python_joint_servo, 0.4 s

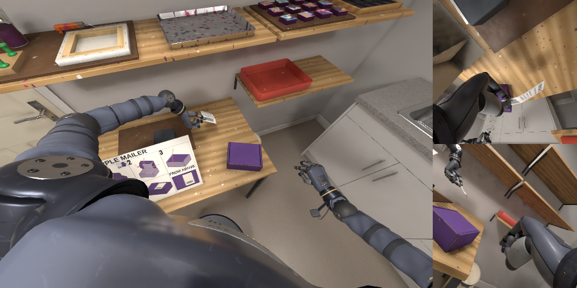R joints 23 59 -70 88 43 31 9, 498 -220 162, 53 47 -71, 53 47 70, 0, tips 21 44 80, 18 48 125, 6 43 74, -10 40 66, -22 39 60. L joints 41 57 -59 81 -81 54 -35, 571 284 201, 58 -73 -36, 43 -9 90, 0, tips 15 -39 124, 17 -50 125, 7 -44 67, -10 -42 59, -22 -40 54. Torso joints 899. Base. Head 22 58. Camera 115 26 796, 49 20 -85, 37 -93 0
right.servo_j([0.399, 1.024, -1.220, 1.538, 0.748, 0.535, 0.154])
right.gripper.move(0.000)
right.move_thumb(0.021, 0.044, 0.080)
right.move_index(0.018, 0.048, 0.125)
right.move_middle(0.006, 0.043, 0.074)
right.move_ring(-0.010, 0.040, 0.066)
right.move_little(-0.022, 0.039, 0.060)
left.servo_j([0.720, 0.988, -1.033, 1.409, -1.422, 0.951, -0.611])
left.gripper.move(0.000)
left.move_thumb(0.015, -0.039, 0.124)
left.move_index(0.017, -0.050, 0.125)
left.move_middle(0.007, -0.044, 0.067)
left.move_ring(-0.010, -0.042, 0.059)
left.move_little(-0.022, -0.040, 0.054)
torso.move(0.899)
base.move(0.000, 0.000, 0.000)
head.move(0.383, 1.013)

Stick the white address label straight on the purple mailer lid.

right.servo_j([0.493, 0.982, -1.299, 1.470, 0.660, 0.553, 0.256])
right.move_thumb(0.022, 0.045, 0.081)
right.move_index(0.017, 0.049, 0.124)
right.move_middle(0.006, 0.043, 0.075)
left.servo_j([0.742, 0.902, -1.070, 1.542, -1.524, 0.904, -0.456])
left.move_thumb(0.015, -0.044, 0.123)
left.move_index(0.018, -0.045, 0.123)
left.move_ring(-0.010, -0.041, 0.060)
left.move_little(-0.021, -0.040, 0.054)
